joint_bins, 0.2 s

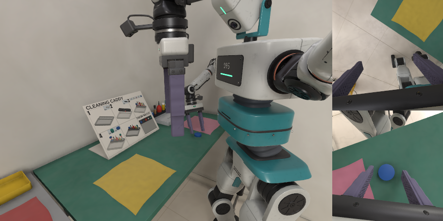R joints 89 108 -127 136 -95 60 93, 167 -314 36, -12 35 -93, 94 33 0, 71. L joints 130 53 -104 113 -61 98 -121, 374 231 345, 0 0 -100, 0 -100 0, 128. Torso joints 382. Base. Camera 412 580 480, -6 -95 -32, -100 8 -5

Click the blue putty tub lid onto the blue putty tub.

111 117 131 122 125 111 129 141 128 128 128 128 128 128 128 255 128 128 128 128
